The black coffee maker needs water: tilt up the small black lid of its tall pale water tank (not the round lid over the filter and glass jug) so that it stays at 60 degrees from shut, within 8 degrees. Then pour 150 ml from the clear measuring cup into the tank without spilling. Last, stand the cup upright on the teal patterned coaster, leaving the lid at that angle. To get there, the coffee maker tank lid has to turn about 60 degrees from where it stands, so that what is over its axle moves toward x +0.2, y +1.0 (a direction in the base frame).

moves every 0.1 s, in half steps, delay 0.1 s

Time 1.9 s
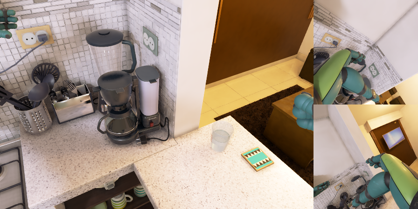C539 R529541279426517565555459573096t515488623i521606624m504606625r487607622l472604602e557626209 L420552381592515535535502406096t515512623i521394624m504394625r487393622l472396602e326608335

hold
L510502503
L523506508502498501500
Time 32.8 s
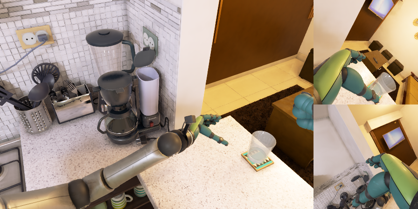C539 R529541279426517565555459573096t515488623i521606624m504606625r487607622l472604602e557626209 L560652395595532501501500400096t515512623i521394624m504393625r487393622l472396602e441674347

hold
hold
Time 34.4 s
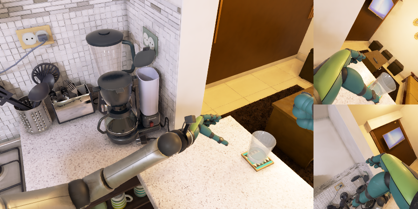C539 R529541279426517565555459573096t515488623i521606624m504606625r487607622l472604602e557626209 L560652395595532501501500400096t515512623i521394624m504393625r487393622l472396602e441674347

hold
hold
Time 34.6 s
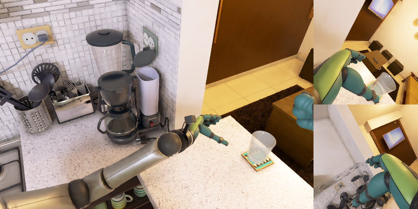C539 R529541279426517565555459573096t515488623i521606624m504606625r487607622l472604602e557626209 L560652395595532501501500400096t515512623i521394624m504393625r487393622l472396602e441674347

hold
hold
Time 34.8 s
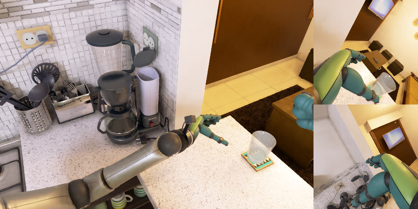C539 R529541279426517565555459573096t515488623i521606624m504606625r487607622l472604602e557626209 L560652395595532501501500400096t515512623i521394624m504393625r487393622l472396602e441674347

hold
hold
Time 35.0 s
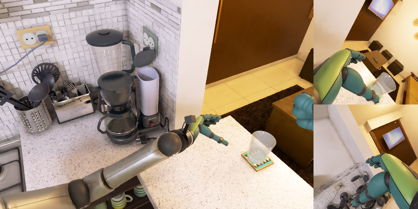C539 R529541279426517565555459573096t515488623i521606624m504606625r487607622l472604602e557626209 L560652395595532501501500400096t515512623i521394624m504393625r487393622l472396602e441674347

hold
hold
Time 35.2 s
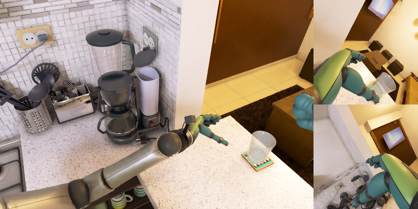C539 R529541279426517565555459573096t515488623i521606624m504606625r487607622l472604602e557626209 L560652395595532501501500400096t515512623i521394624m504393625r487393622l472396602e441674347

hold
hold
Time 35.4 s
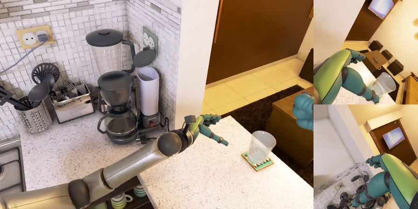C539 R529541279426517565555459573096t515488623i521606624m504606625r487607622l472604602e557626209 L560652395595532501501500400096t515512623i521394624m504393625r487393622l472396602e441674347

hold
hold
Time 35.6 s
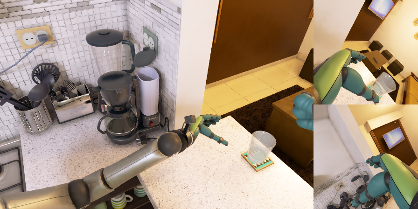C539 R529541279426517565555459573096t515488623i521606624m504606625r487607622l472604602e557626209 L560652395595532501501500400096t515512623i521394624m504393625r487393622l472396602e441674347

hold
hold
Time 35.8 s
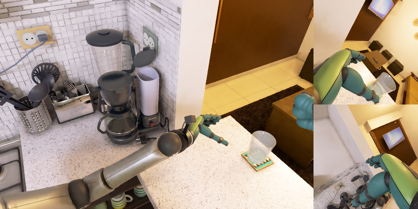C539 R529541279426517565555459573096t515488623i521606624m504606625r487607622l472604602e557626209 L560652395595532501501500400096t515512623i521394624m504393625r487393622l472396602e441674347

hold
hold
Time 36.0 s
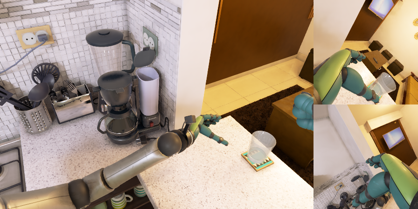C539 R529541279426517565555459573096t515488623i521606624m504606625r487607622l472604602e557626209 L560652395595532501501500400096t515512623i521394624m504393625r487393622l472396602e441674347

hold
hold
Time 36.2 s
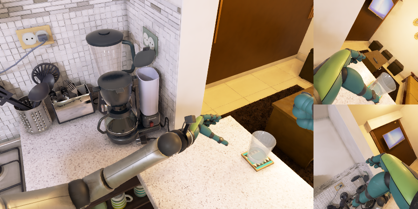C539 R529541279426517565555459573096t515488623i521606624m504606625r487607622l472604602e557626209 L560652395595532501501500400096t515512623i521394624m504393625r487393622l472396602e441674347

hold
hold
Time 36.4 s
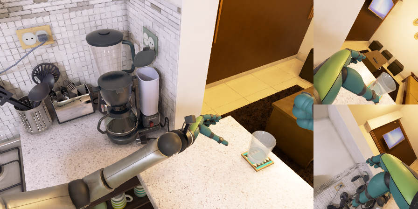C539 R529541279426517565555459573096t515488623i521606624m504606625r487607622l472604602e557626209 L560652395595532501501500400096t515512623i521394624m504393625r487393622l472396602e441674347

hold
hold
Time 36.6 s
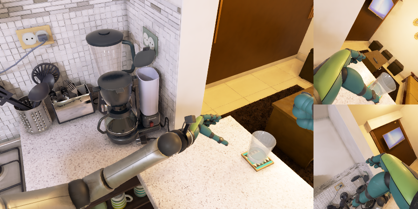C539 R529541279426517565555459573096t515488623i521606624m504606625r487607622l472604602e557626209 L560652395595532501501500400096t515512623i521394624m504393625r487393622l472396602e441674347

hold
hold
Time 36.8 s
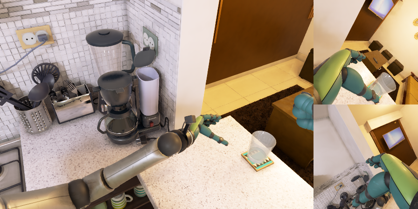C539 R529541279426517565555459573096t515488623i521606624m504606625r487607622l472604602e557626209 L560652395595532501501500400096t515512623i521394624m504393625r487393622l472396602e441674347

hold
hold
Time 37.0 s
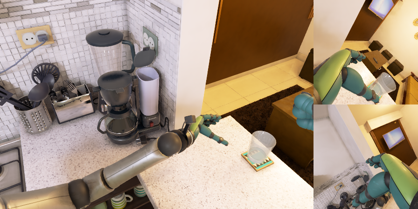C539 R529541279426517565555459573096t515488623i521606624m504606625r487607622l472604602e557626209 L560652395595532501501500400096t515512623i521394624m504393625r487393622l472396602e441674347

hold
hold
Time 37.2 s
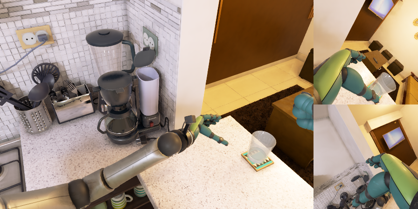C539 R529541279426517565555459573096t515488623i521606624m504606625r487607622l472604602e557626209 L560652395595532501501500400096t515512623i521394624m504393625r487393622l472396602e441674347

hold
hold
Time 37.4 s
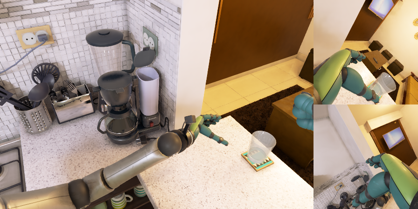C539 R529541279426517565555459573096t515488623i521606624m504606625r487607622l472604602e557626209 L560652395595532501501500400096t515512623i521394624m504393625r487393622l472396602e441674347

hold
hold
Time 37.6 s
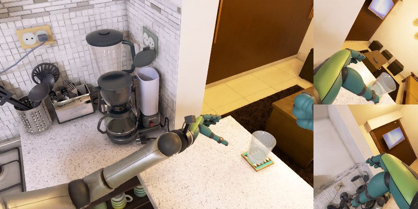C539 R529541279426517565555459573096t515488623i521606624m504606625r487607622l472604602e557626209 L560652395595532501501500400096t515512623i521394624m504393625r487393622l472396602e441674347

hold
hold
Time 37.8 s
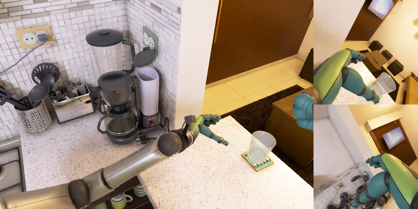C539 R529541279426517565555459573096t515488623i521606624m504606625r487607622l472604602e557626209 L560652395595532501501500400096t515512623i521394624m504393625r487393622l472396602e441674347

hold
hold
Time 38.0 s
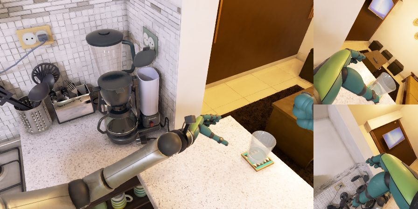C539 R529541279426517565555459573096t515488623i521606624m504606625r487607622l472604602e557626209 L560652395595532501501500400096t515512623i521394624m504393625r487393622l472396602e441674347

hold
hold
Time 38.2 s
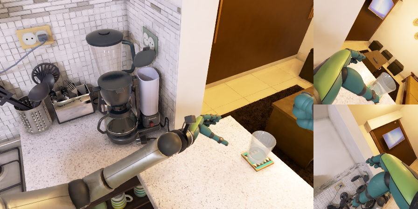C539 R529541279426517565555459573096t515488623i521606624m504606625r487607622l472604602e557626209 L560652395595532501501500400096t515512623i521394624m504393625r487393622l472396602e441674347

hold
hold
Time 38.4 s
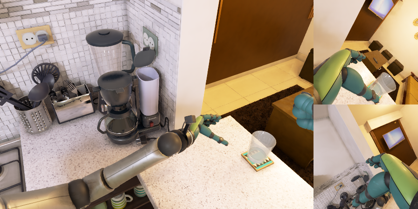C539 R529541279426517565555459573096t515488623i521606624m504606625r487607622l472604602e557626209 L560652395595532501501500400096t515512623i521394624m504393625r487393622l472396602e441674347

hold
hold
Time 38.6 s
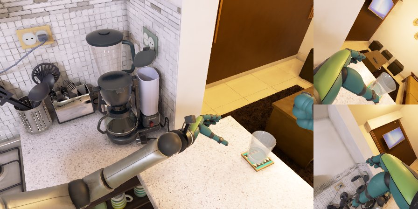C539 R529541279426517565555459573096t515488623i521606624m504606625r487607622l472604602e557626209 L560652395595532501501500400096t515512623i521394624m504393625r487393622l472396602e441674347

hold
hold
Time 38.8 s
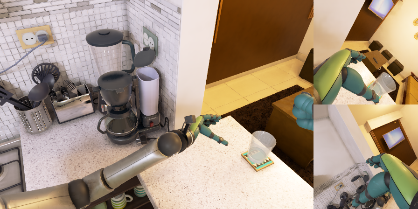C539 R529541279426517565555459573096t515488623i521606624m504606625r487607622l472604602e557626209 L560652395595532501501500400096t515512623i521394624m504393625r487393622l472396602e441674347

hold
hold
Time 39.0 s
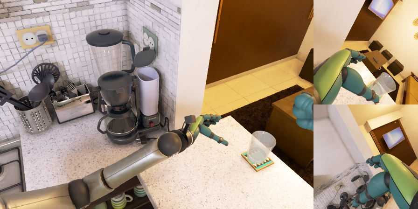C539 R529541279426517565555459573096t515488623i521606624m504606625r487607622l472604602e557626209 L560652395595532501501500400096t515512623i521394624m504393625r487393622l472396602e441674347

done
